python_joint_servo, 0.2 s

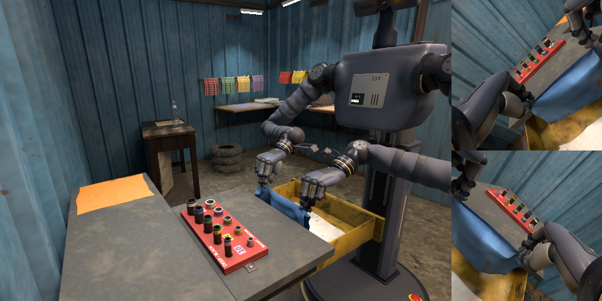R joints 27 39 -63 125 -13 -71 63, 494 -104 846, 42 -1 -91, 90 17 41, 0, tips 17 34 123, 23 48 124, 7 44 124, -10 43 56, -22 41 51. L joints 33 37 -69 123 -13 -73 66, 493 80 844, 41 -1 -91, -89 19 -40, 0, tips 16 -40 123, 23 -50 126, 5 -38 120, -10 -43 56, -22 -42 51. Torso joints 682. Base. Camera 973 496 1207, -47 -84 -29, -86 50 -5
right.servo_j([0.474, 0.686, -1.092, 2.174, -0.235, -1.241, 1.105])
right.gripper.move(0.000)
right.move_thumb(0.017, 0.034, 0.123)
right.move_index(0.023, 0.048, 0.124)
right.move_middle(0.007, 0.044, 0.124)
right.move_ring(-0.010, 0.043, 0.056)
right.move_little(-0.022, 0.041, 0.051)
left.servo_j([0.572, 0.649, -1.207, 2.147, -0.223, -1.277, 1.159])
left.gripper.move(0.000)
left.move_thumb(0.016, -0.040, 0.123)
left.move_index(0.023, -0.050, 0.126)
left.move_middle(0.005, -0.038, 0.120)
left.move_ring(-0.010, -0.043, 0.056)
left.move_little(-0.022, -0.042, 0.051)
torso.move(0.682)
base.move(0.000, 0.000, 0.000)

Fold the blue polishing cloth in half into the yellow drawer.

right.move_thumb(0.017, 0.050, 0.117)
right.move_index(0.022, 0.042, 0.121)
right.move_middle(0.005, 0.037, 0.120)
right.move_ring(-0.010, 0.044, 0.055)
right.move_little(-0.021, 0.041, 0.051)
left.move_thumb(0.018, -0.056, 0.116)
left.move_index(0.020, -0.038, 0.121)
left.move_middle(0.005, -0.037, 0.119)
left.move_little(-0.021, -0.041, 0.051)
